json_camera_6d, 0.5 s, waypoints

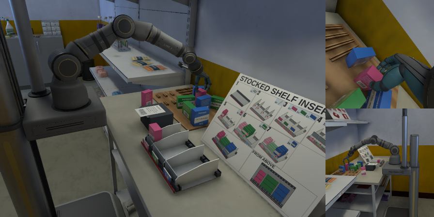R 200 -98 1115, -3 90 44, 87 -19 45, 38, tips 13 15 104, 18 64 105, 3 65 105. Base. Camera 495, 3 -90 -44
{"arm": {"position": [0.200, -0.098, 1.115], "rotation": [-0.485, -0.394, 0.781, 0.874, -0.191, 0.446], "gripper": 0.038, "thumb": [0.013, 0.015, 0.104], "index": [0.018, 0.064, 0.105], "middle": [0.003, 0.065, 0.105]}, "base": [0.000, 0.000, 0.000]}

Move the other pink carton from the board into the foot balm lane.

{"arm": {"position": [0.200, -0.094, 1.116], "rotation": [-0.484, -0.395, 0.781, 0.875, -0.191, 0.445], "gripper": 0.023, "thumb": [0.013, 0.022, 0.104], "index": [0.018, 0.059, 0.105], "middle": [0.003, 0.057, 0.105]}, "base": [0.000, 0.000, 0.000]}
